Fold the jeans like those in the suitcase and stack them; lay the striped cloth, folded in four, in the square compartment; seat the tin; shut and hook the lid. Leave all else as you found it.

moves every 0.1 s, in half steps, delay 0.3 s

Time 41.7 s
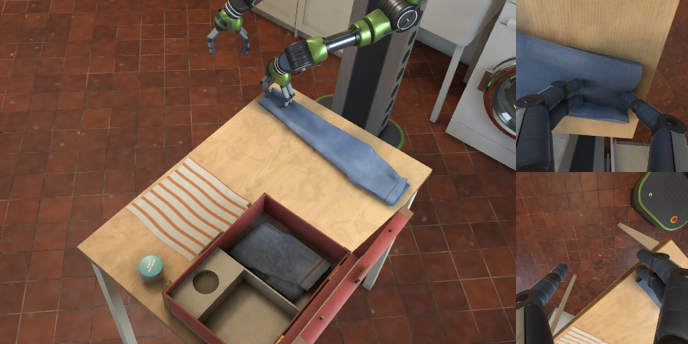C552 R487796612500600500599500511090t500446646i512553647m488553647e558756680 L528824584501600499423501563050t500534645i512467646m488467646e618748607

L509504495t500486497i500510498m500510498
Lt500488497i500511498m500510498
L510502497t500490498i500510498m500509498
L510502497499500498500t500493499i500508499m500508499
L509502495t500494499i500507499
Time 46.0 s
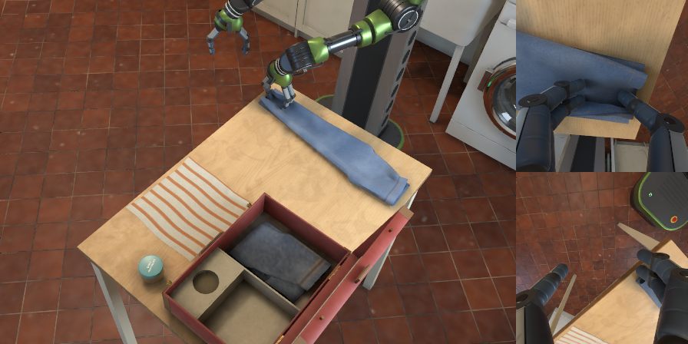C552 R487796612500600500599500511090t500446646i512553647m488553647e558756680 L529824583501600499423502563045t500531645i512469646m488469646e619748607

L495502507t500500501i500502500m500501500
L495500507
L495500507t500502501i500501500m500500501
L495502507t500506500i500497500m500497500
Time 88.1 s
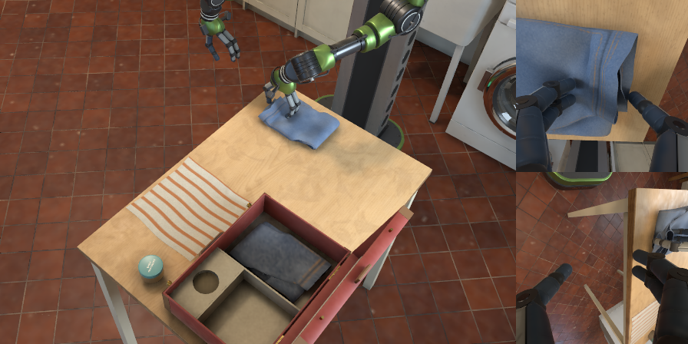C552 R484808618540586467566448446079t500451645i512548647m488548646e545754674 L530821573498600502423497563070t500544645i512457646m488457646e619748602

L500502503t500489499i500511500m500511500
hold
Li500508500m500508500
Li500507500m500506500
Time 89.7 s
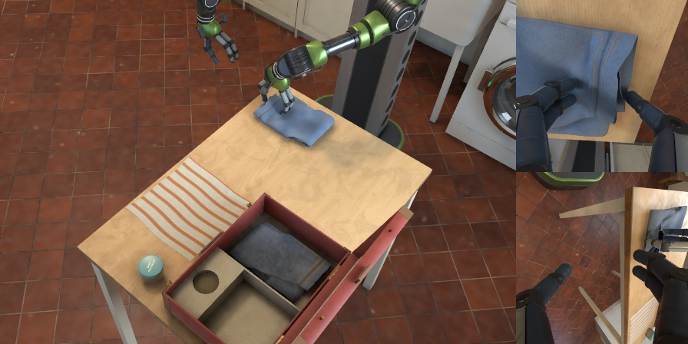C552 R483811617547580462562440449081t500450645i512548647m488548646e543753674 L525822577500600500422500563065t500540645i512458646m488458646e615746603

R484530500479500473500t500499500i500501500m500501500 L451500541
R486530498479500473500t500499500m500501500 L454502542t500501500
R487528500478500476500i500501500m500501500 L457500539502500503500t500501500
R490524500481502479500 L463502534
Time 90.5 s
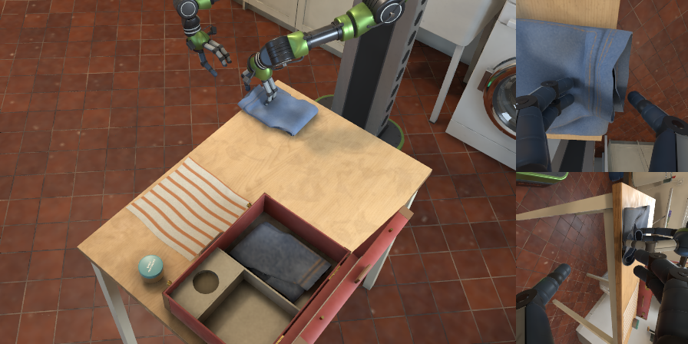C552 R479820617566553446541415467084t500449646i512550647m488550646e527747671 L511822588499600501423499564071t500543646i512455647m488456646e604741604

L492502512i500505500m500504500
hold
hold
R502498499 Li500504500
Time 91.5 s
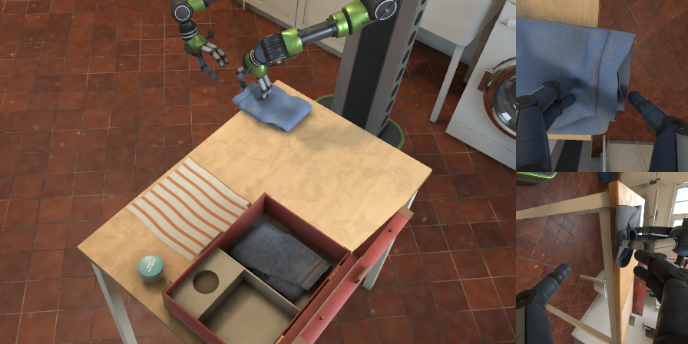C552 R478822616569546444535411471084t500449646i512550647m488550646e519744670 L508822591499600501423498564069t500543646i512457646m488457647e600738605

L492500512
L493500511501500502500i500503500
Lm500502500
hold
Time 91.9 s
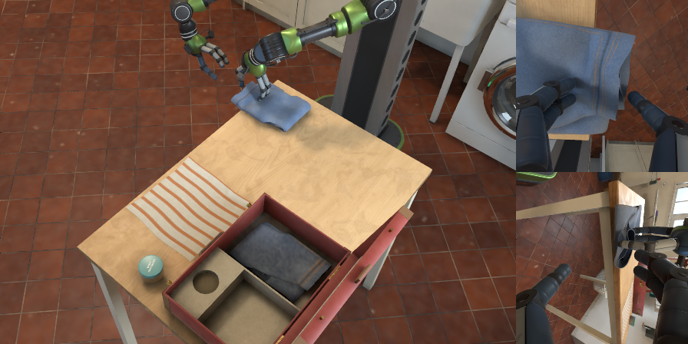C552 R478822616569546444535411471084t500449646i512550647m488550646e519744670 L507821592498600501423498564068t500543646i512458647m488458647e600738605

hold
Li500501500
Lm500501499
hold
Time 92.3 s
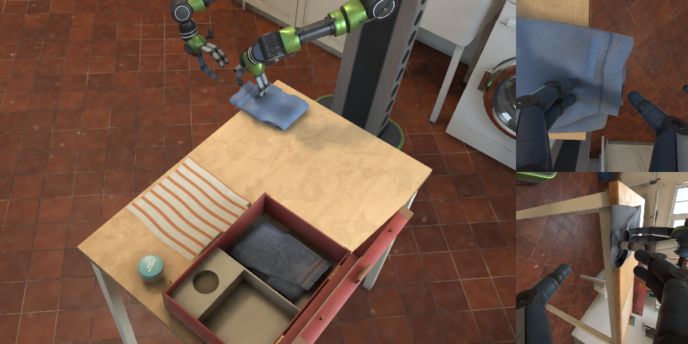C552 R478822616569546444535411471084t500449646i512550647m488550646e519744670 L506821593498600501423498564068t500543646i512459647m488458647e599737605

Li500501500m500500499
L501496502
L503476500i500501500
R503498500498500501500 L507450499i500500499m500500501
L512430496i500499500
R506498501 L520418489
R507498499 L536420481497504500500
R510500497 L553426473496508501500
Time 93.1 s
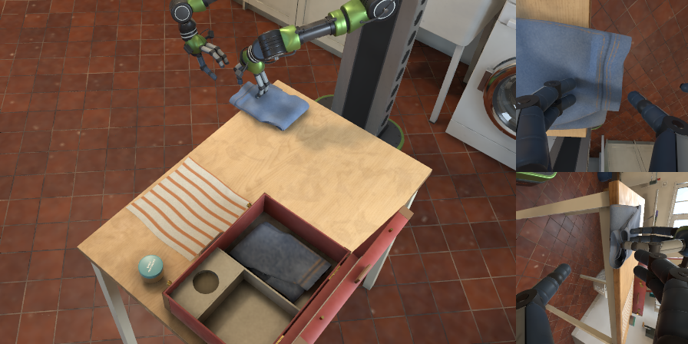C552 R478822616569546444535411471084t500449646i512550647m488550646e519744670 L506819593498600501423497564068t500543646i512459647m488458646e600738606

R511500494 L571436464493514501500m500499500
R512502493 L584442458491518502500
R515502490 L595448452490522503500
R517502489 L604452451488526504500
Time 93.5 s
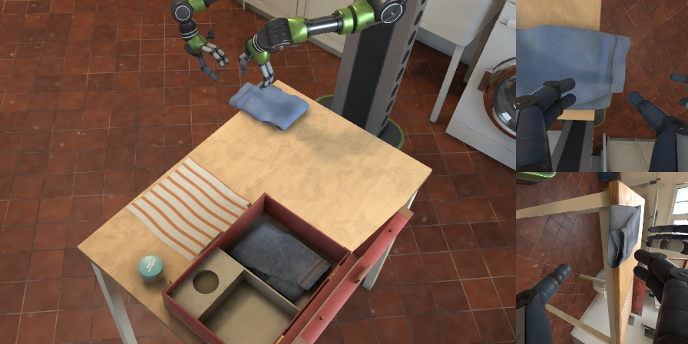C552 R478822616569546443536411471084t500449646i512550647m488550646e520744670 L510806590497600501424497565069t500543646i512457647m488458647e607743606

R518500488 L614454447487530506500
R520500487 L621456447483532508500t500499500m500501500
R525500483 L628458446481534508500t500496500i500503500m500503500
R528502480 L633462448478538507500t500498500
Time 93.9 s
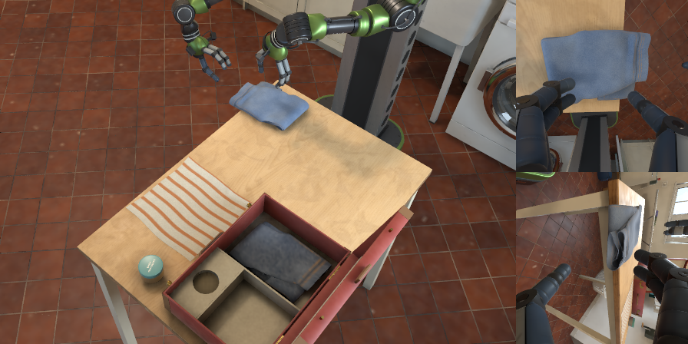C552 R480823615569546443535411471084t500449646i512550647m488550646e521745670 L524797583495600496432499573069t500543646i512457647m488457647e618748607

R529502479 L635464451475540507500t500496500i500504500m500503500
R531502478 L636468453472542507500t500499500
R531502478 L632472454471542508500t500496500i500502500m500503500
R529502479 L628474455469540507500t500499500i500501500m500501500
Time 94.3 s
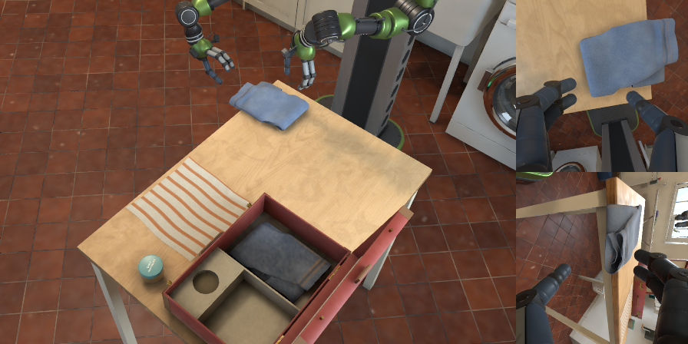C552 R483823612569546443536411471084t500449646i512550647m488550646e524746670 L543791574488598487446504584065t500541646i512459647m488459647e632753610

R526500482 L622476454471538505500m500501500
R523500484 L616478456470536504500t500501500
R519500485 L600484461473530501500
R517500489 L567490475480520501500
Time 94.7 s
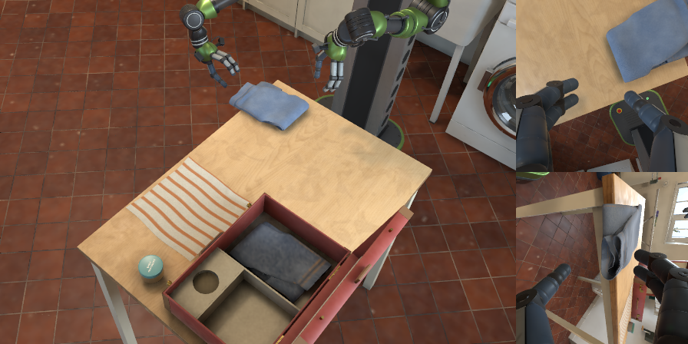C552 R488823608569546443536411471084t500449646i512550647m488550646e527747669 L564786566479595476466516593060t500538646i512462647m488461647e645756616

R514500492
L513498494
hold
hold
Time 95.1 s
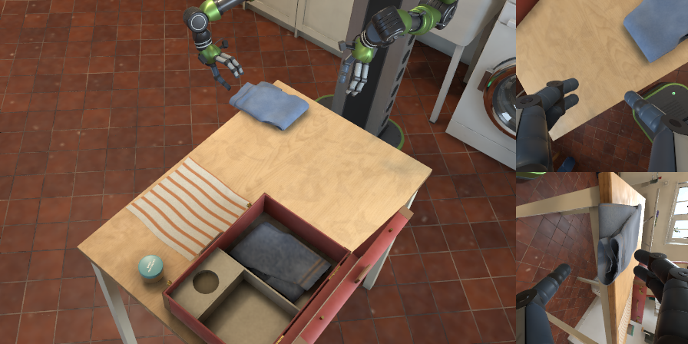C552 R491824606569546443536411471084t500449646i512550647m488550646e529748669 L580782559471590467482529594060t500539646i512462647m488461647e653756622

hold
hold
hold
hold
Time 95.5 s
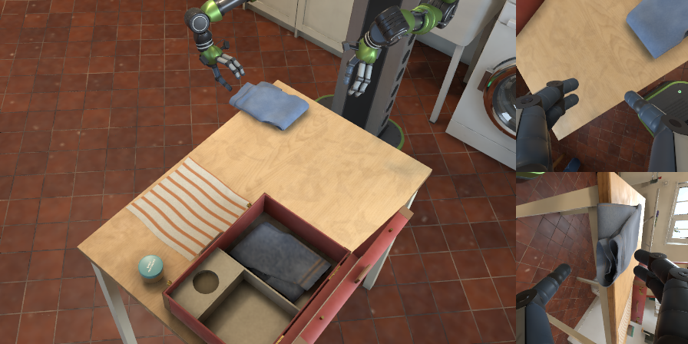C552 R492824605569546443536411471084t500449646i512550647m488550646e530748669 L581782558471589465483531594060t500539646i512462647m488461647e654756623

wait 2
R509504495499500498500t500497500i500503500m500503500
R517508489
R531512478
R540510470
R553508460i500501500m500501500
R558504454500500500500
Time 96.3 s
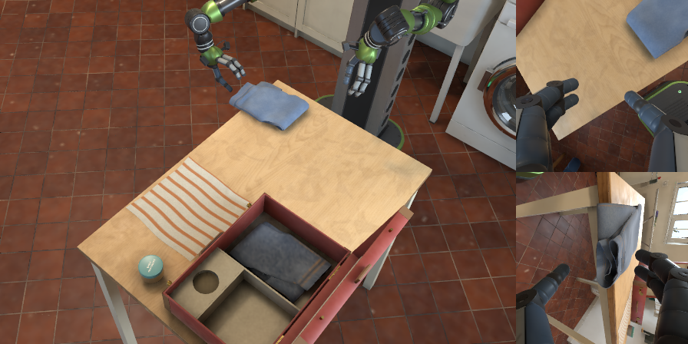C552 R493825604569545443535411472088t500447646i512552647m488552647e530748668 L581782558471589465483531594060t500539646i512462647m488461647e654756623

R564502452
R564500452
R556498458500500500500
R547498465
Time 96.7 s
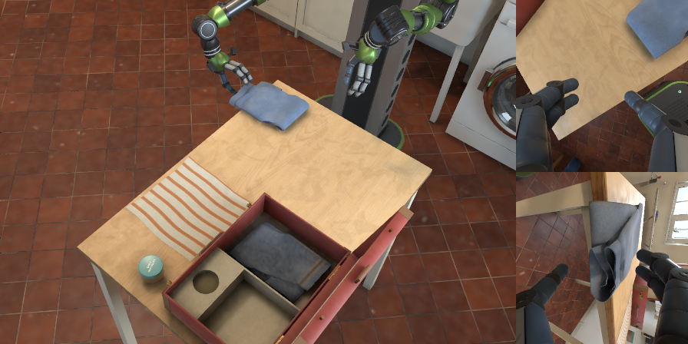C552 R500826598569545443535411472089t500446646i512553647m488553647e534749668 L581782558471589465483531594060t500539646i512462647m488461647e654756623

R533498477
R522498485t500502500i500498500m500498500
R509498493t500504500i500497500m500497500
R503498498t500503500m500497500
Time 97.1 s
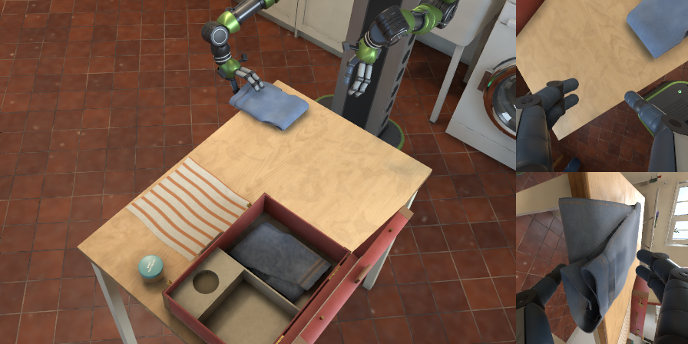C552 R509826591569545444535411471089t500446646i512553647m488553647e538751667 L581782558471589465483531594060t500539646i512462647m488461647e654756623

Rt500502500
R498498504t500507500i500494500m500494500
Rt500505500i500495500m500495500
R498498504t500505500i500495500m500495500
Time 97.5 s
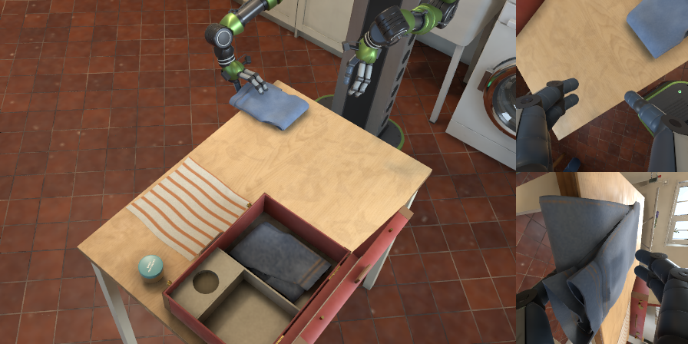C552 R511826589569545443535411472084t500449646i512550647m488550647e540751667 L581782558471589465483531594060t500539646i512462647m488461647e654756623

R498498504t500501500i500500499m500499500
R498498504t500505500i500497500m500497500
R498498504t500503500i500497500m500496500
R498498504t500505500i500495500m500495500
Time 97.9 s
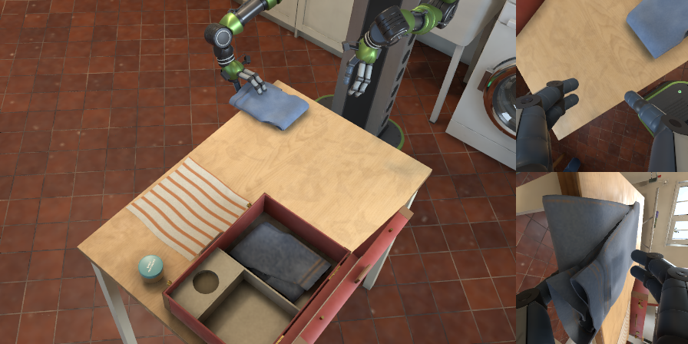C552 R511826590569545443535411472073t500455646i512545647m488545646e539751667 L581782558471589465483531594060t500539646i512462647m488461647e654756623

R498498504t500505500i500495500m500495500
R498498504t500505500i500495500m500495500
R498498504t500505500i500495500m500495500
Rt500505500i500495500m500495500
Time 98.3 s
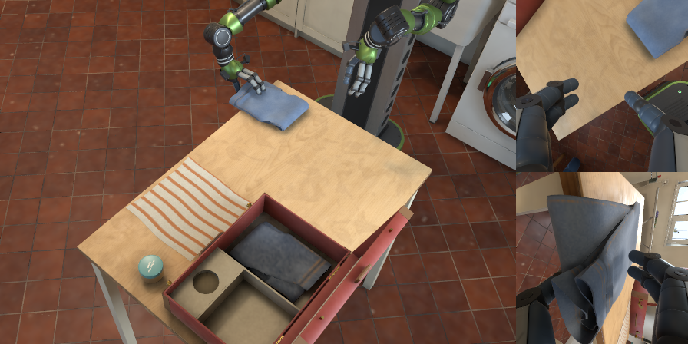C552 R510826590569545443535411472065t500459646i512542646m488541646e539751667 L581782558471589465483531594060t500539646i512462647m488461647e654756623

R498498504t500505500i500495500m500495500
Rt500505500i500495500m500495500
R498498504t500505500i500495500m500495500
R498498504t500505500i500495500m500495500
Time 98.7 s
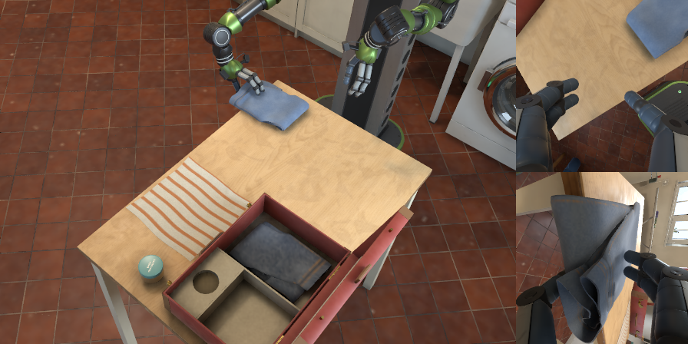C552 R510826591569545443535411472054t500465646i512536646m488535647e539751667 L581782558471589465483531594060t500539646i512462647m488461647e654756623

Rt500505500i500495500m500495500
R497498502t500505500i500495500m500495500
Rt500505500i500495500m500495500
R498498504t500506500i500495500m500495500
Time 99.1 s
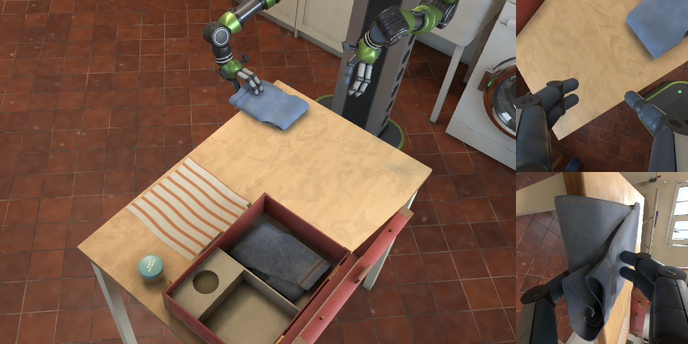C552 R509826591569545443535411472043t500471646i512530647m488530647e539751667 L581782558471589465483531594060t500539646i512462647m488461647e654756623

Ri500495500m500495500
R498498504t500506500i500495500m500495500
Ri500495500m500495500
R498498504t500506500i500495500m500495500
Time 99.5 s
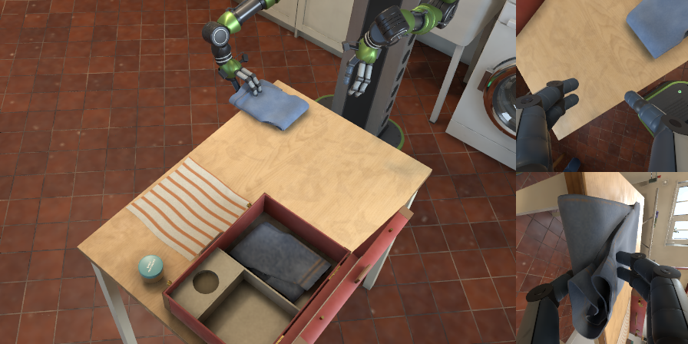C552 R508826591569545443535411472031t500477646i512525647m488524647e538751667 L581782558471589465483531594060t500539646i512462647m488461647e654756623

Ri500495500m500494500
Ri500494500m500494500
R500500503t500505498i500496499m500496499
Rt500511496i500492497m500492497
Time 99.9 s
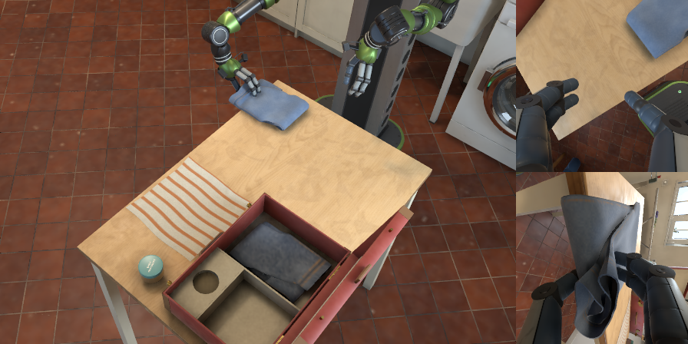C552 R508826592569545443535411472021t500482646i512520647m488520647e538751667 L581782558471589465483531594060t500539646i512462647m488461647e654756623

Rt500513495i500490496m500490496
Rt500509497i500492497m500492497
Rt500510496i500490497m500489496
Rt500511495i500488496m500488496
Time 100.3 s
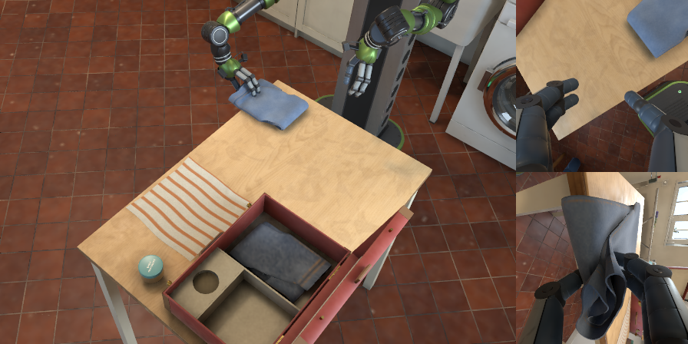C552 R508826592569545443535411472013t500487644i512517647m488517647e538751667 L581782558471589465483531594060t500539646i512462647m488461647e654756623

Rt500511495
Rt500511495m500487495
hold
hold
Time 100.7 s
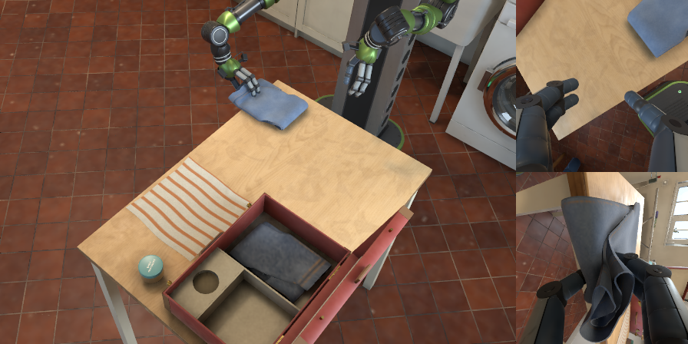C552 R508826592569545443535411472010t500490643i512517647m488517647e538751667 L581782558471589465483531594060t500539646i512462647m488461647e654756623

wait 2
R505478496506500508500 L503500495498502501500
R508456494511500514500 L506502488497500502500
R513436490516500520500 L508504484
R517428489517500522500 L509504480497500502500
R520424487519500523500 L511506478495500504500
R523422484519500523500 L510506474495500504500
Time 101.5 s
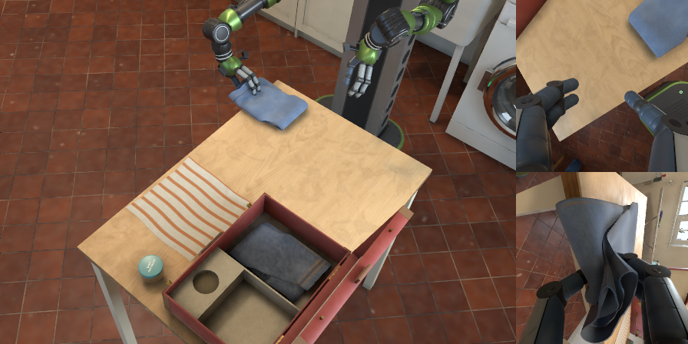C552 R508823591567550445539413468009t500490643i512516646m488516647e540751668 L581783557470589465483532593060t500539646i512462647m488461647e654756623

R526418482520500525500 L512506470495500504500
R529416479518498526500 L512504467495500504500
R533416474515496529500 L514504463494500505500
R539420472511492533500 L516504462492502503500
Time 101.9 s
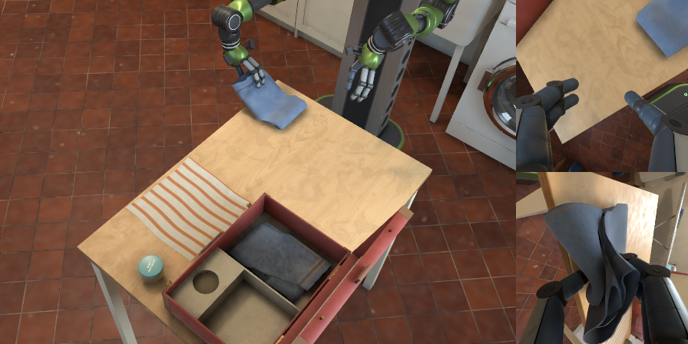C552 R511811589559564451550423460009t500490643i512516646m488516646e547753670 L583784553469588463483533593060t500539646i512462647m488461647e654756623

R542424469506488533500 L517504461492502503500
R543426468503482536500 L519504459492504503500
R542428469500478536500 L520504461491504505500
R542430469500474536500 L522504460490504503500
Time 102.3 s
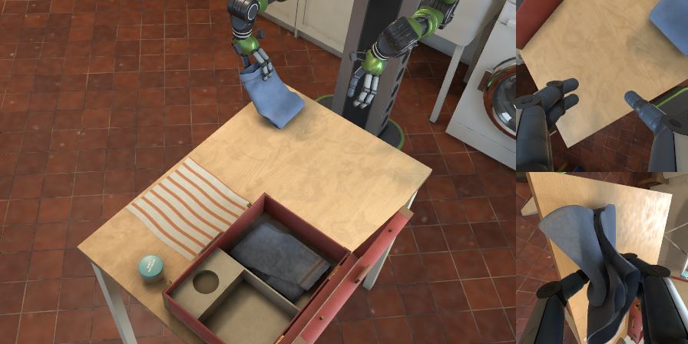C552 R516799585548577459563436455009t500490643i512516646m488516646e550754670 L585785547467586460483536592060t500539646i512462647m488461647e653756622

R539430469500470536500 L523502461491504502500
R536430471502466534500 L524500463491504502500
R532432472502462532500 L524498463492504503500
R529434472501460530500 L524500466492502503500
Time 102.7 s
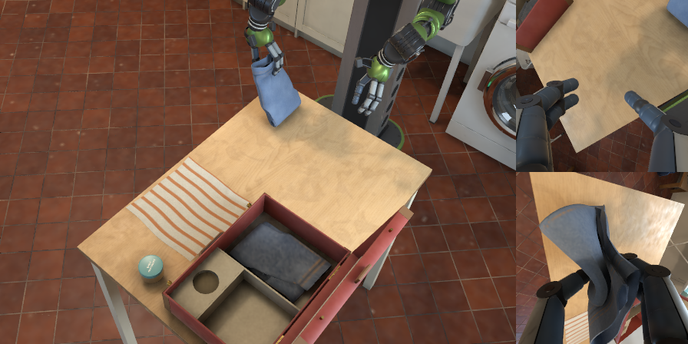C552 R522788580536586465579451463009t500490643i512516646m488516646e553754668 L588785540464583457484540590060t500539646i512462647m488461647e652756620

R524438473501458530500 L525500467492502503500
R521442475500458528500 L523500471491502502500
R518446478501456527500 L523498474491504502500
R515450480502456524500 L520498477
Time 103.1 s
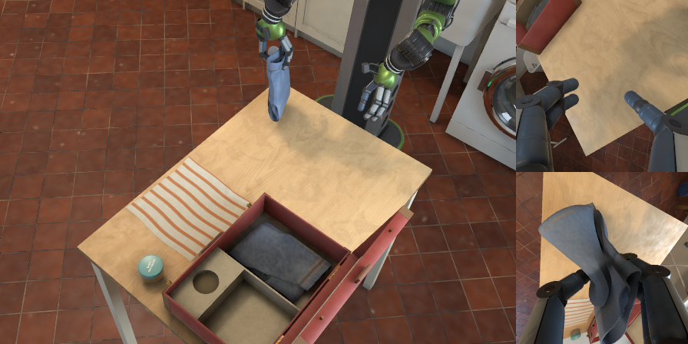C552 R527777575527592472592467480009t500490643i512515646m488516646e555753663 L591785534462581455485543589060t500539646i512462647m488461647e651756619

R510452484503454523500 L519498479496502501500
R506452485503456523500 L516500482496502501500
R506454488503456520500 L515500483496502501500
R504458489503456520500 L514498486494502499500
